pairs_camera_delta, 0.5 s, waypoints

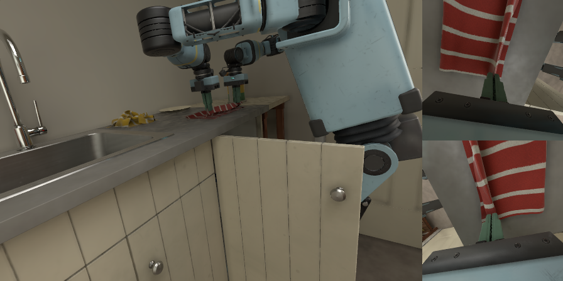R 130 -199 1085, 11 97 23, -81 -5 59, 1. L -9 -134 900, 17 93 33, 81 5 -58, 2. Base. Camera 1064, -12 -96 -26

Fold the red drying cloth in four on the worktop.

R: position x=+4 y=+16 z=+3 rotation rx=+0.0 ry=+0.0 rz=-0.1 grip=-1 | L: position x=+3 y=+16 z=+3 grip=-2
